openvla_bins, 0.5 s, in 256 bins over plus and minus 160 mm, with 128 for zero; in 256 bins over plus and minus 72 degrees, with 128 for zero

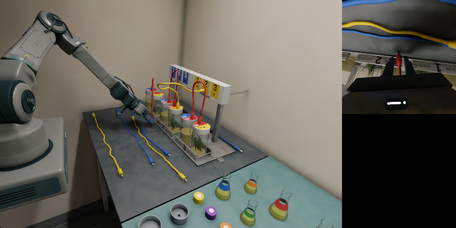R -111 32 982, 57 62 54, -54 -21 82, 26. Base. Camera 495, 6 -90 -43

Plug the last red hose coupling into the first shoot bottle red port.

128 128 128 128 128 128 0 128 128 128
